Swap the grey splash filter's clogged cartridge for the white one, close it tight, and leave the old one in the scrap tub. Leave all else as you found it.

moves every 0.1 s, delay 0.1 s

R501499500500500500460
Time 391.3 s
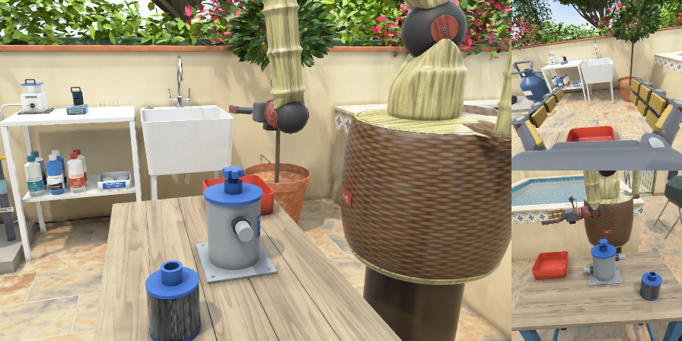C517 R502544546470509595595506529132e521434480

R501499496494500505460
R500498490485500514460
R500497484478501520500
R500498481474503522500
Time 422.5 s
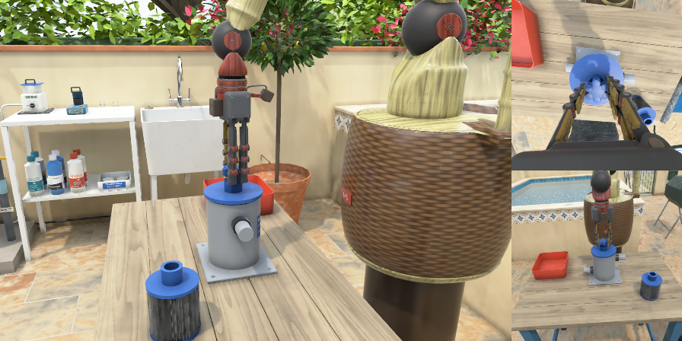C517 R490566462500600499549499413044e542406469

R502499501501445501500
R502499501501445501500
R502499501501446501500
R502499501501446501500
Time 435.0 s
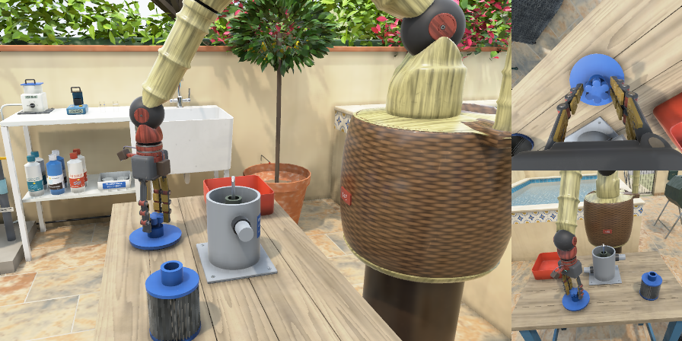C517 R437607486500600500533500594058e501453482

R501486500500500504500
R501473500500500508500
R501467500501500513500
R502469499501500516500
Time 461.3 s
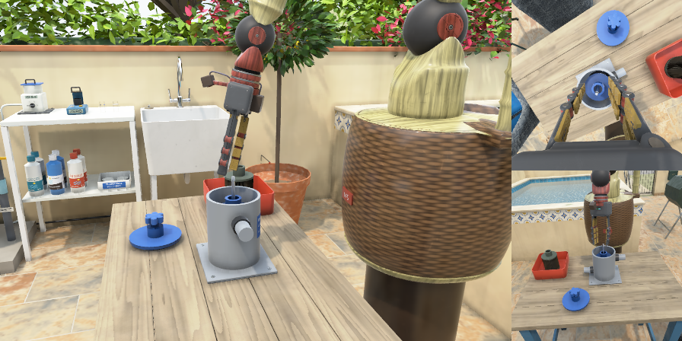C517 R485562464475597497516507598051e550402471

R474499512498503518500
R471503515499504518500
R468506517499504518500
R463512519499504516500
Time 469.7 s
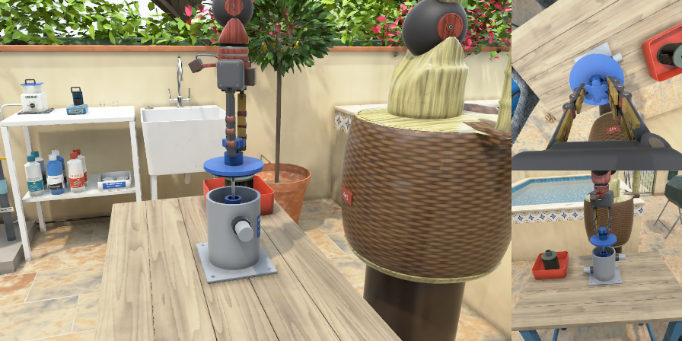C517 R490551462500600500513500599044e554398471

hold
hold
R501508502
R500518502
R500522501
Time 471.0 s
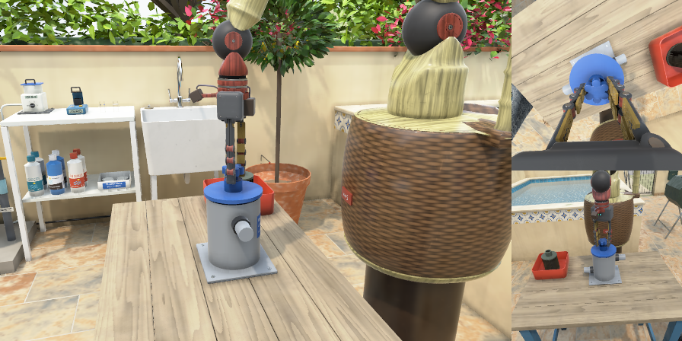C517 R490566462500600500513500599044e543407469

R501501502500511500500
R501501502500524500500
R501501502500538500500
R501501502500548500500
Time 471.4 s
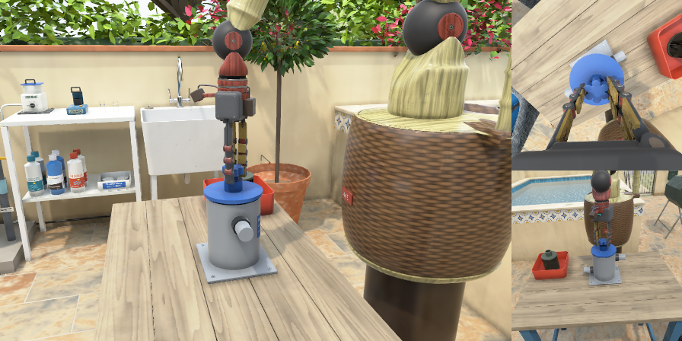C517 R490566462500600500529500596044e542407469

R501501502500553500500
R501501502500553500500
R501501502499554500500
R501501502499554500500
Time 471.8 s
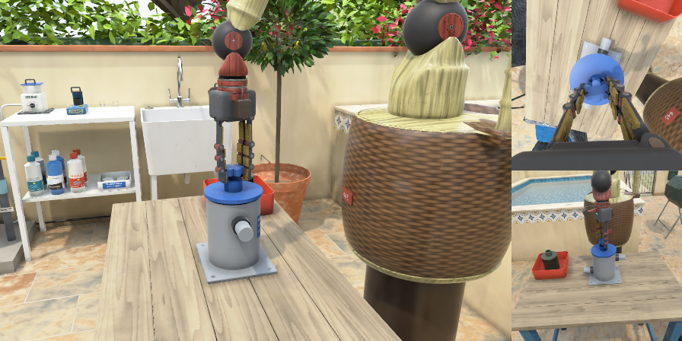C517 R490566462500600500586500551044e542407469

R501501502499554500500
R501501502499554500500
R502501502499554500500
R502501502499554500500
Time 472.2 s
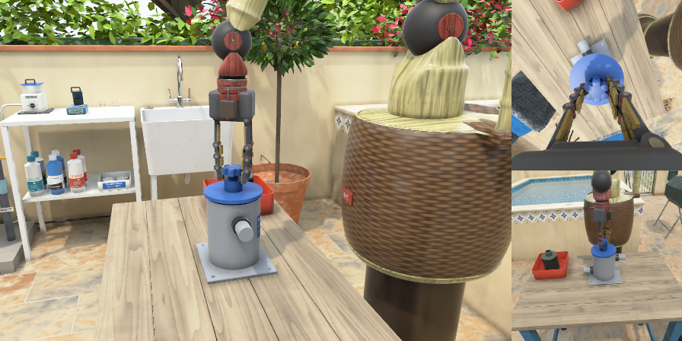C517 R490566462500600500596500473044e542407469

R502501502499554500500
R502501502499554501500
R502501502499554501500
R502501502499554501500
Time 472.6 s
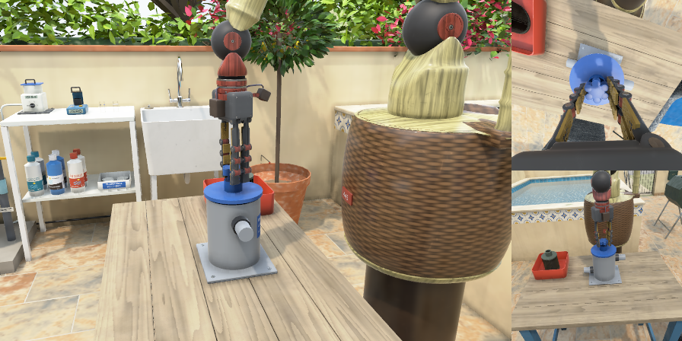C517 R490567462500600500548500412044e542407469

R502501502499554500500
R502501502499554500500
R502501502499553500500
R502501502499553500500
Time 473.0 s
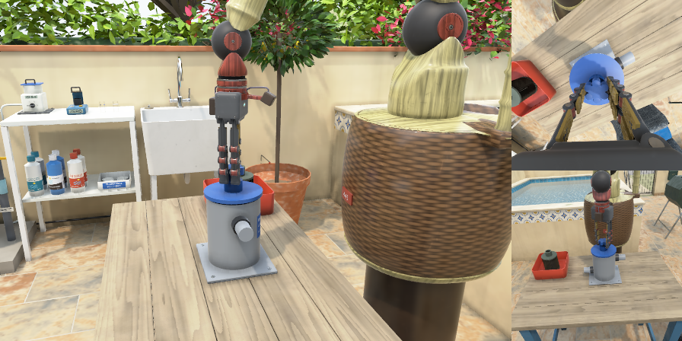C517 R490567462500600500471500404044e542407469

R502501502499554501500
R502501501499554501500
R502501501499554501500
R502501501499554501500
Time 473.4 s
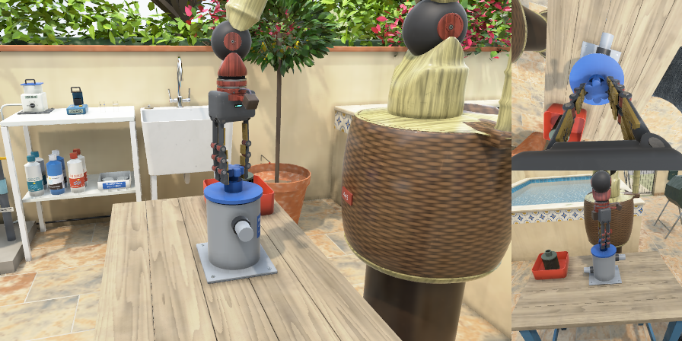C517 R490567462500600500411501454044e542407469

R502501501499554501500
R502501501499554501500
R502501501500554501500
R502501501500554501500
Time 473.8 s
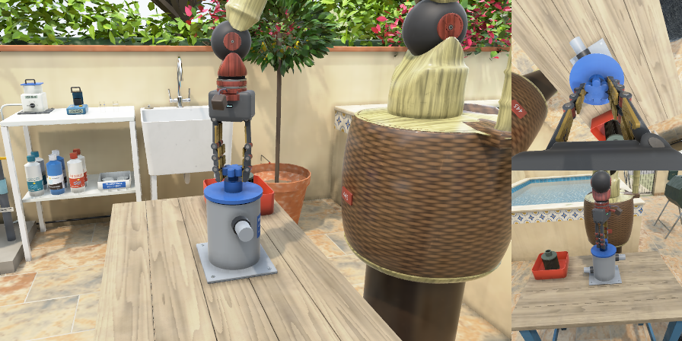C517 R490567462501600500405501532044e542407469

R502501501500554501500
R502502501500550501514
R501502501500532501500
R501502501500512501500
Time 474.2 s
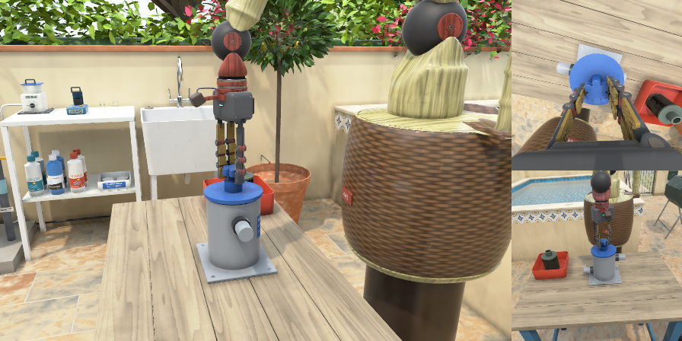C517 R490567462501600500455500589044e542407469

hold
hold
hold
hold
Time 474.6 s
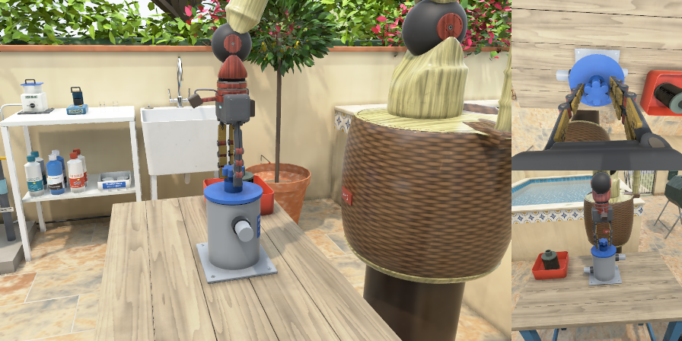C517 R490568462500600500464500593058e541407469

hold
hold
R501498501
hold
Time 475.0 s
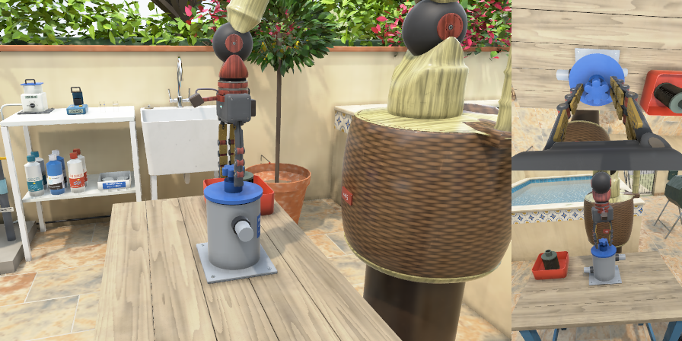C517 R490568462500600500464500593058e542407469

R501498501500497500500
R501498501500478500500
R501498501500457500500
R501497501500448500500
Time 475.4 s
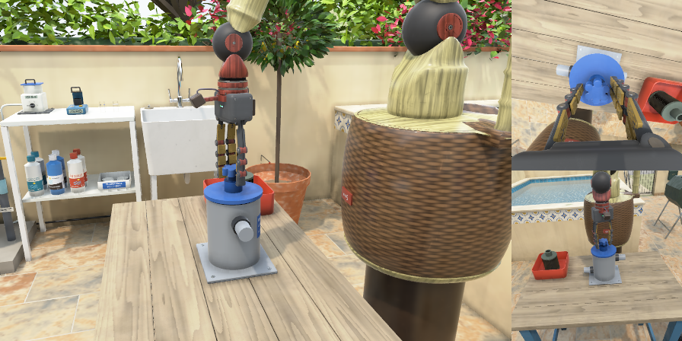C517 R490567462500600500444500583058e542407469

R501497501500447500500
R501497501500446500500
R501497502500446500500
R501498502500446500500
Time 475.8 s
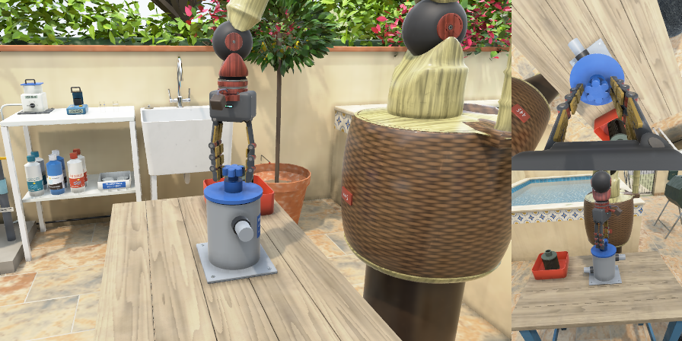C517 R490567462500600500402500518058e542406469

R501499501500446500500
R501499501500446500500
R500498501500447500500
R501498501500447500500
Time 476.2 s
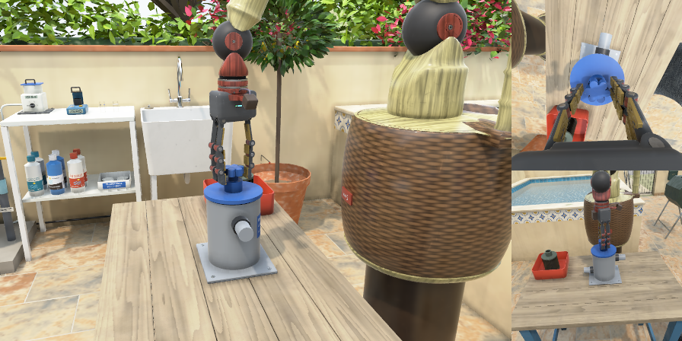C517 R490567462500600500419500441058e542406469

R501499501500446500500
R501499501500446500500
R501499501500446501500
R501498501500446501500
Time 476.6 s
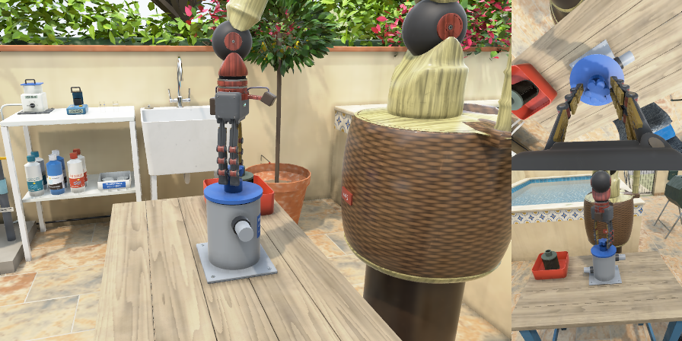C517 R490567462500600500486500401058e542406469

R501498501500446500500
R501498501501446500500
R501499501501447500500
R501499501500447500500
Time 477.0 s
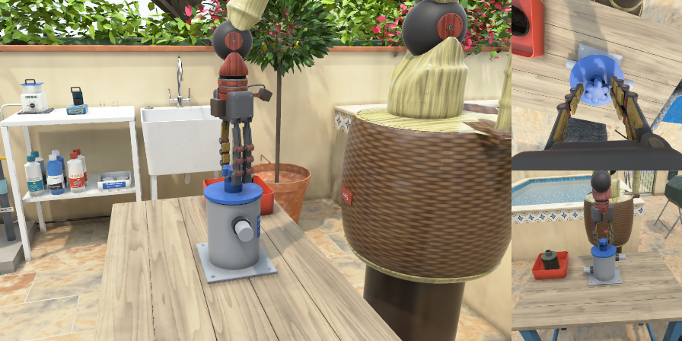C517 R490566462500600500562500422058e542406469

R500499501500446500500
R501499501500446500500
R501498501500446500500
R501498501500446501500
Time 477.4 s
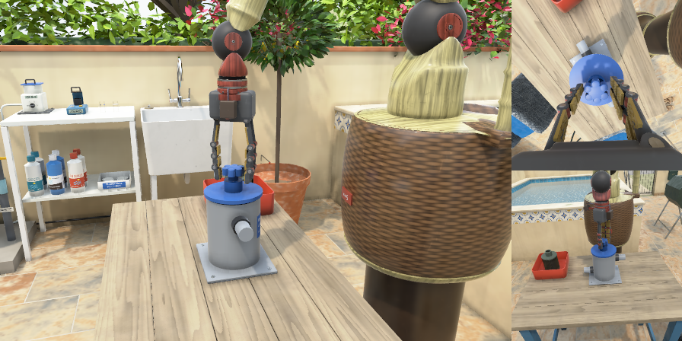C517 R490567462500600500600500490058e542406469

R501498501500447501500
R501499501500447500500
R501499501500450500500
R501499501500468500500
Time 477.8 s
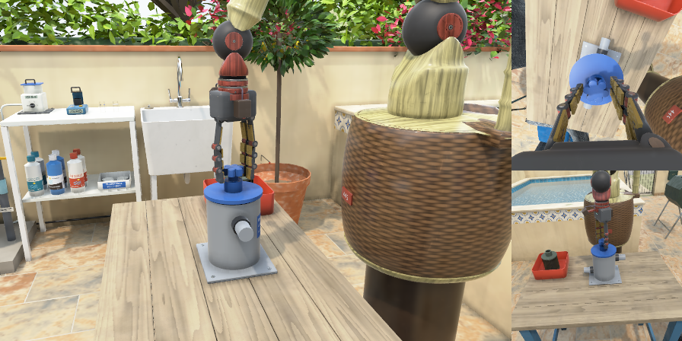C517 R490567462500600500576500564058e542406469

hold
R501498501
R501498501500500500476
hold
hold
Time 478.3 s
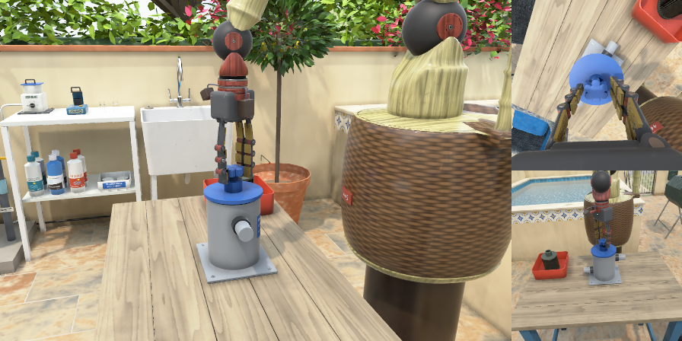C517 R490567462500600500563500578058e542406469

hold
hold
hold
hold
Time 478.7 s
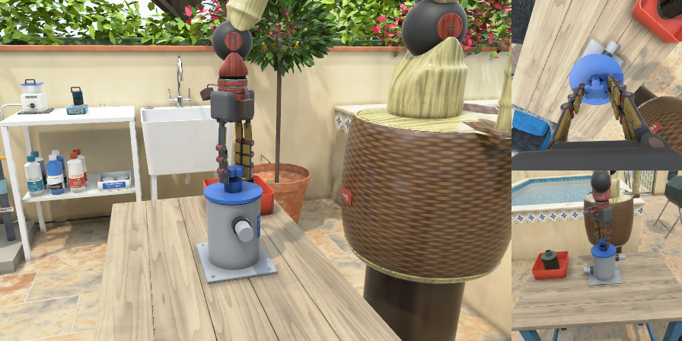C517 R490567462500600500563500578046e542406469

hold
hold
hold
R501499502500504500500
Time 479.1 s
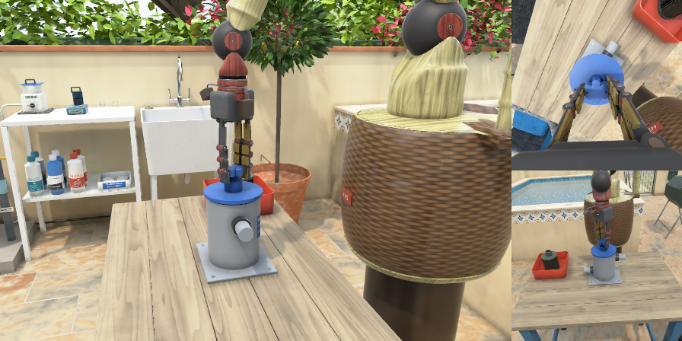C517 R490567462500600500563500578044e542406469

R501499502500523500500
R501499502500543500500
R501499502500552500500
R502499502500554500500
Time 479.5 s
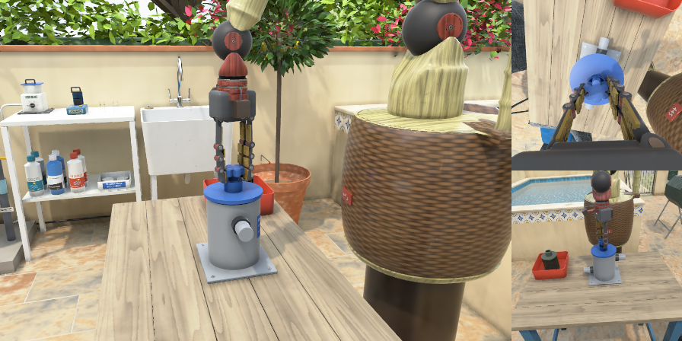C517 R490567462500600500589500545044e542406469

R502499502500554500500
R502499502499554500500
R502499502499554500500
R502499502499554500500
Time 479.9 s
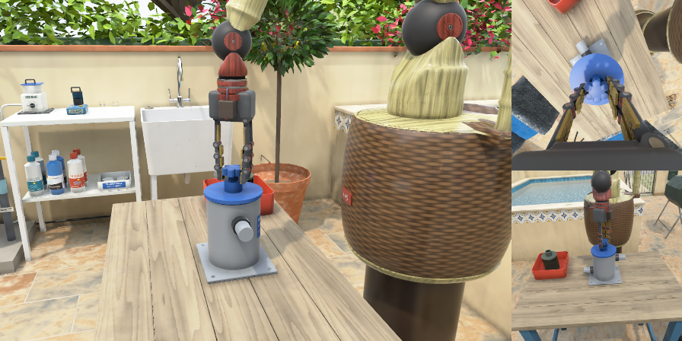C517 R490567462500600500594500467044e542406469

R502499502499554500500
R502499502499555500500
R502499502499555500500
R502499502499554500500
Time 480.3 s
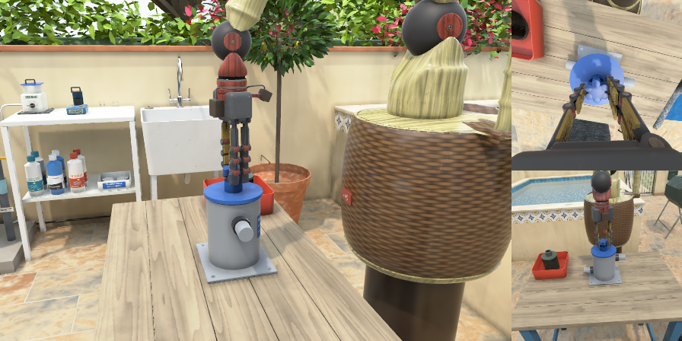C517 R490567462500600500541500409044e542406469

R502499502499554501500
R502499502499554501500
R502499501499555500500
R502499501499555500500
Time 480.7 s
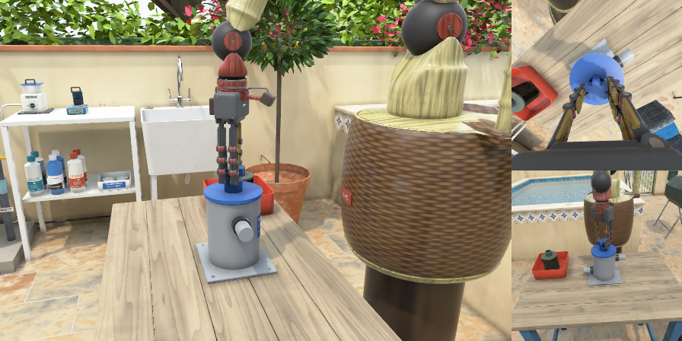C517 R490567462500600500463500407044e542406469

R502499501499554500500
R502499501499554500500
R502499501499554501500
R502499501499554501500
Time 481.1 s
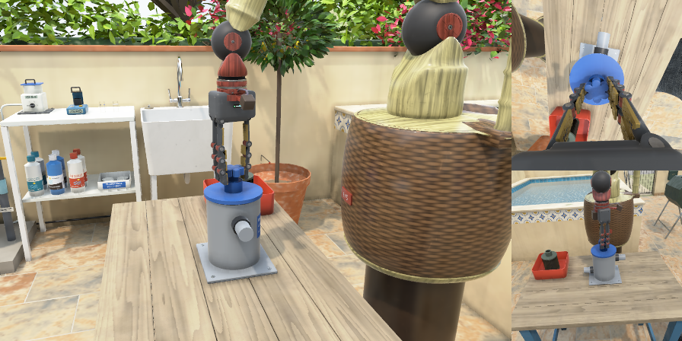C517 R490567462500600500407501462044e542406469

R502499501499554501500
R502499501499555501500
R502499501499555501500
R502499501500554501500
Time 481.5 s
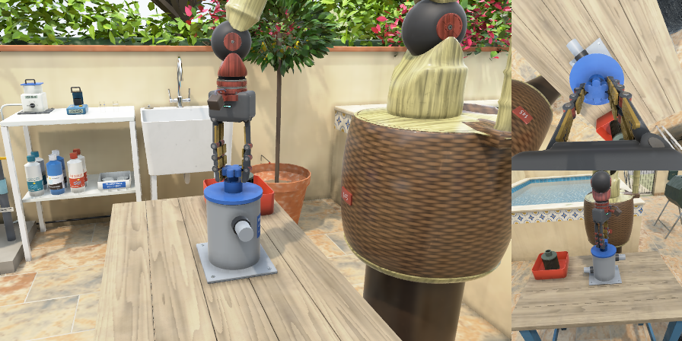C517 R490567462501600500409501541044e542406469

R502499501500554501500
R501499501500551501514
R501499501500532501500
hold
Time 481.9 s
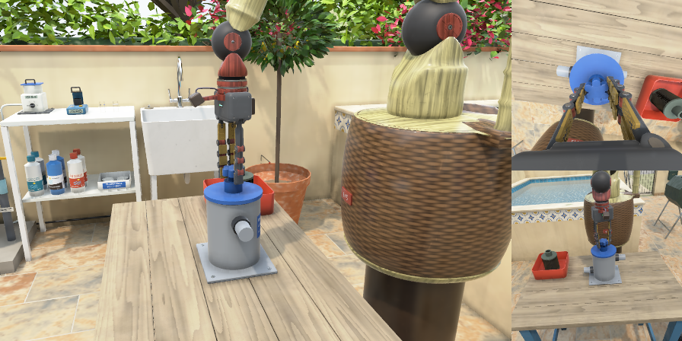C517 R490567462501600500461500592044e542406469

hold
R501498501500500501500
hold
hold
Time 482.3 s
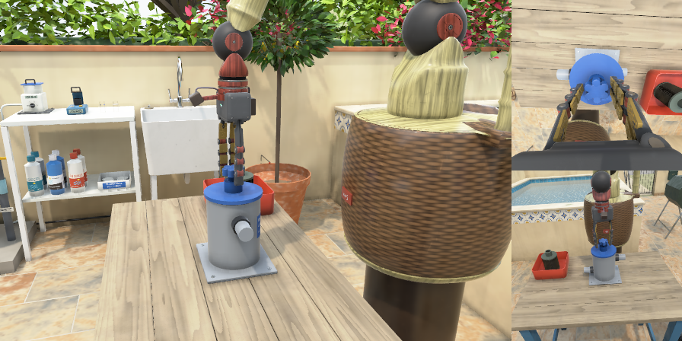C517 R490567462500600500464500593058e542406469

hold
R501499501500478500500
R501499501500455500500
R501499501500446500500
R501498501500446500500
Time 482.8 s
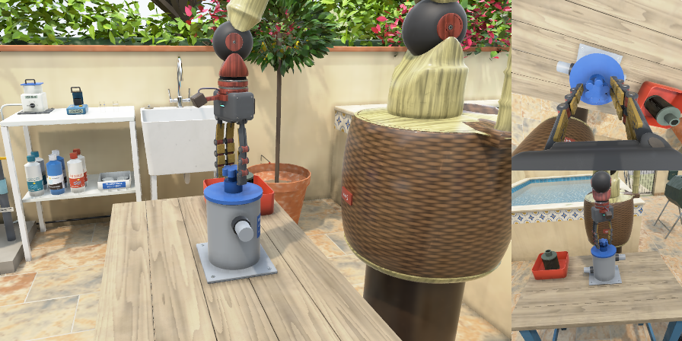C517 R490567462500600500436500577058e542406469

R501498501500447500500
R501498501500447500500
R501499501500446500500
R501499501500446500500
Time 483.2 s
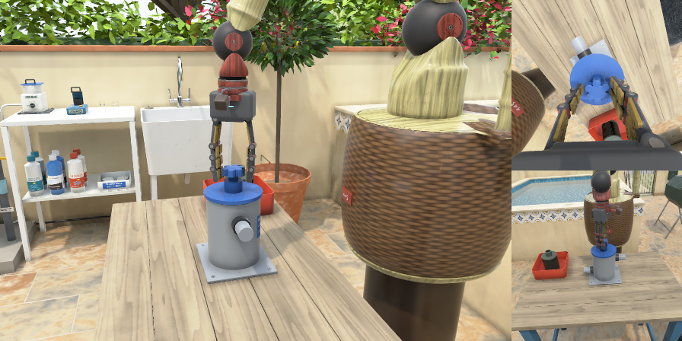C517 R490567462500600500400500508058e542406469

R501499502500446500500
R501498502500446500500
R501498501500446500500
R501498501500446500500
